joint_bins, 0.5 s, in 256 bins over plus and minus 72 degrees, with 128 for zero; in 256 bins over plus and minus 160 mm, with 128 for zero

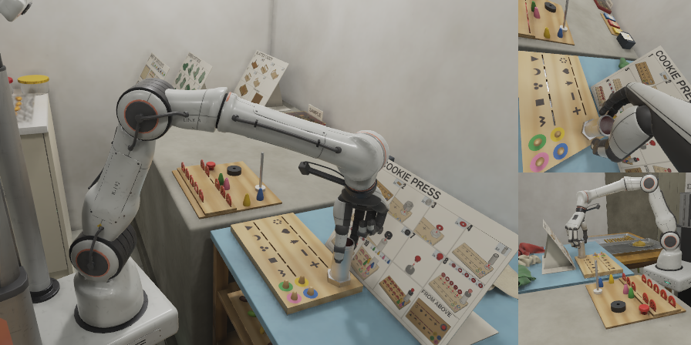R joints 45 14 89 4 80 -101, 507 -328 940, -16 -9 -98, 90 40 -18, 58, tips 22 27 176, 34 106 178, 9 106 178, -14 57 94, -30 55 84. Torso joints 356. Base. Camera -196 -792 1520, 60 67 -44, 76 -65 6

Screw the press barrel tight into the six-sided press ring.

124 149 98 96 186 33 108 128 128 128 128 128 128 128 128 128 128 128 128 128 128 128 128 128 128 128
